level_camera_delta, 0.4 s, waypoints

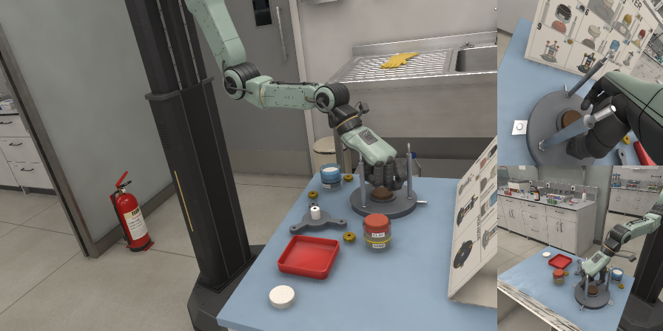R 245 517 887, 1 100 -2, 53 -2 -85, 20, tips 22 29 130, 22 84 133, 8 53 85, -13 49 75. Base. Camera 562, -8 40 91, 98 19 0

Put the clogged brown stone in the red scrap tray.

R500526500500500500511t500492500i500507499m500500505r500500504 B500500500
